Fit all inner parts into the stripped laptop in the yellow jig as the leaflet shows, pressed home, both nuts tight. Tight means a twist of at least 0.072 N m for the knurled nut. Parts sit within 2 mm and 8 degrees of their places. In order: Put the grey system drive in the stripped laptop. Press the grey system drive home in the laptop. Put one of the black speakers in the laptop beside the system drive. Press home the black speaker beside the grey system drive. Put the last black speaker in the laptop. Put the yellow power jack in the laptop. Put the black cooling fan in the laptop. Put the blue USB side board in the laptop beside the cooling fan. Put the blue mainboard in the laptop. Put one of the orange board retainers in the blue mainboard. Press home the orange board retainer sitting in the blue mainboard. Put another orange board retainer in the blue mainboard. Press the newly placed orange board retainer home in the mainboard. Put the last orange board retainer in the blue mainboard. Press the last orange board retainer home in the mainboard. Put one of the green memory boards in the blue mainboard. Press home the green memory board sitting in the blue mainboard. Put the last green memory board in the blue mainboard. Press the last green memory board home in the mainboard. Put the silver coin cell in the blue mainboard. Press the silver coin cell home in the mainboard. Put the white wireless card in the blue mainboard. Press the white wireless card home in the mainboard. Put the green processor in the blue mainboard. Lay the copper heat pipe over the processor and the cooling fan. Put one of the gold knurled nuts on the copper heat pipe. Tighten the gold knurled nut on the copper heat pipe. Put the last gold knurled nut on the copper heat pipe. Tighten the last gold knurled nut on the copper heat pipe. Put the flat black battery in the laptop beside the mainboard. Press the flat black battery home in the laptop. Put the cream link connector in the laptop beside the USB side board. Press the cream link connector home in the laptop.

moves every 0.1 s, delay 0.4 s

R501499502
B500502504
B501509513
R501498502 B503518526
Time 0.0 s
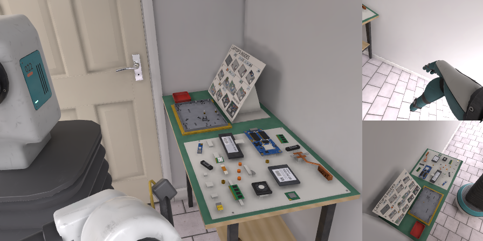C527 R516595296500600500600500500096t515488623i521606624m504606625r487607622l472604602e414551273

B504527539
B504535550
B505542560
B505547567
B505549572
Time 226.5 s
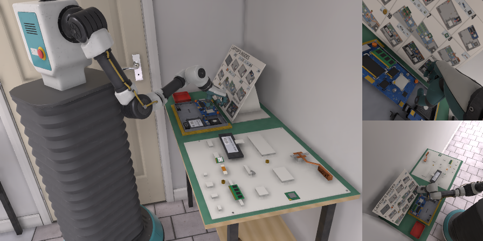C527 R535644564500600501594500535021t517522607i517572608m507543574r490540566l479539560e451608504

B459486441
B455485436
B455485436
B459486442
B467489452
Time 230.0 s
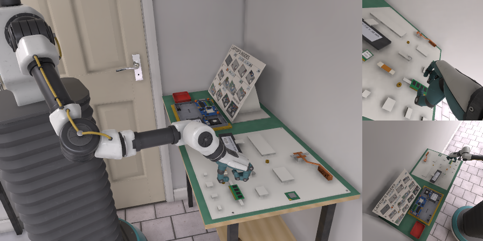C527 R535647429503600501598497518021t517522607i517572608m507543574r490540566l479539560e431587410

hold
R499498501
hold
hold
hold
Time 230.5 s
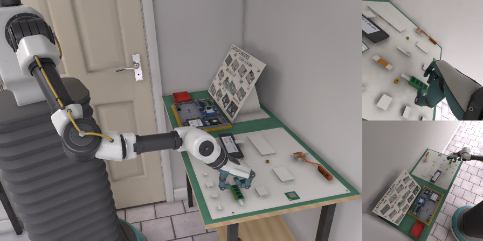C527 R536650428503600501598497519021t517522607i517572608m507543574r490540566l479539560e432588412

R499502501
R499506501
R499509502
R499509501
R499508501
R499506501
R499502501
hold
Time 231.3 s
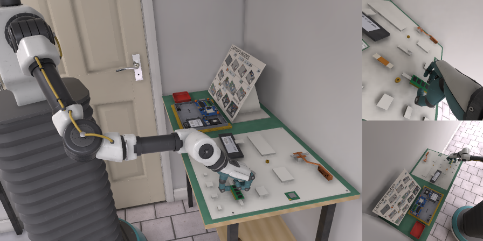C527 R536653429503600501598497519021t517522607i517572608m507543574r490540566l479539560e432590414

hold
Rt500505500i500495500
hold
Ri500495500
Ri501495500
Rt500498499i500499499
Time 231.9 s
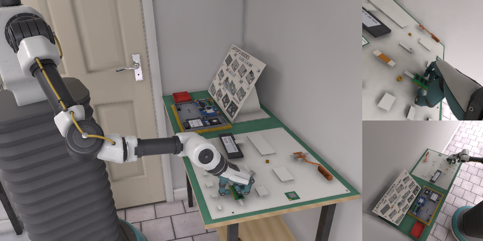C527 R536656428503600501598497519021t517522607i517572608m507543574r490540566l479539560e432590415

Rt500500499i500497499m500500498r500500498l500500498
Rm500500497r500500497
Rt500503499m500500497l501500497
Rt500504499i500497499m500500497r500500497
Rm500500497r500500497l501500498
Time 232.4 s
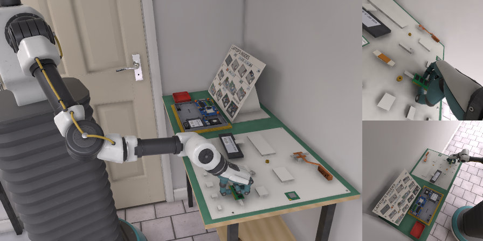C527 R536656428503600501598497519016t517525607i517567608m507543574r490540566l479539560e432590415

Rm500500497r500500497l500500498
Ri501496499m500500497l500500498
Rr500501498l500501498
hold
hold
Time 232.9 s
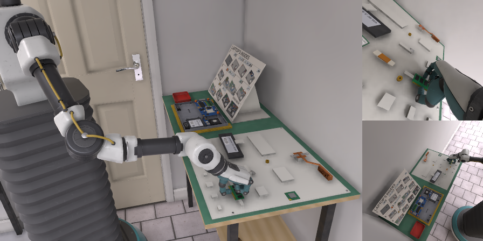C527 R536656428503600501598497519014t517526606i517567608m507544569r490540562l479539556e432590415

hold
R499492501
R499485502
R499475507500501500500
R499471516500502500500
R499477532500502500500
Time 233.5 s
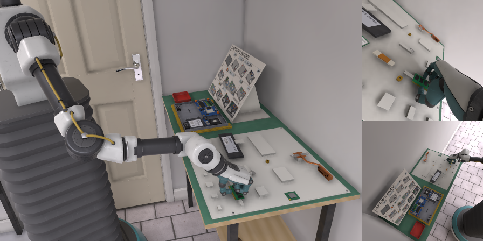C527 R535655428503600501598497518014t517527606i518567608m507544567r491541560l479540554e432590415

R499488547500503500500
R499495560500504501500
R499497566499505501500
R499498569499505501500
R499499567500505501500
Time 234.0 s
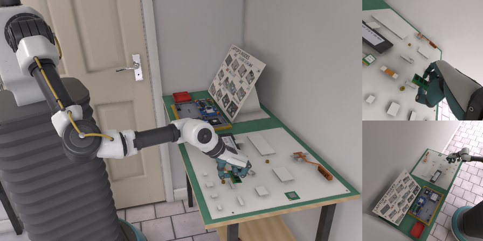C527 R535645441503600501599497515014t517527606i518567608m507544567r491541560l479540554e431592417

R498499567500505500500
R498498567500505500500
R498498566500505501500t501501500m500501499r499501499
R498498566500505501500
R498498563500505500500
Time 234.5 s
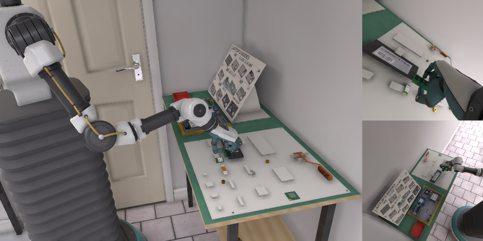C527 R533644476502600500600498506014t517527606i518567608m507544567r491541560l479540554e432604450

R498498557500504500500
R498499546500503500500
R498499535500503500500
R499498524
R499498515
